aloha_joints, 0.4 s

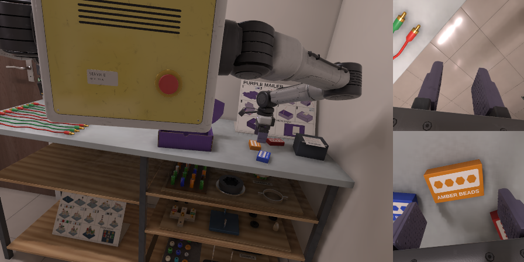R joints 68 70 -91 94 80 -68 -53, 467 -476 59, 0 0 -100, 98 -20 0, 94. L joints 94 79 -111 129 83 -67 -17, 372 343 160, 7 -16 -98, -92 -39 0, 40. Torso joints 488. Base. Camera -493 -80 415, 93 -10 -34, -7 -99 10
[1.637, 1.387, -1.929, 2.257, 1.445, -1.167, -0.300, 0.43, 1.182, 1.230, -1.595, 1.642, 1.404, -1.190, -0.922, 1.00, 0.488, 0.000, 0.000, 0.000]

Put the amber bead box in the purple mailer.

[1.637, 1.387, -1.929, 2.257, 1.445, -1.167, -0.300, 0.43, 1.139, 1.172, -1.623, 1.603, 1.374, -1.127, -0.902, 1.00, 0.488, 0.000, 0.000, 0.000]
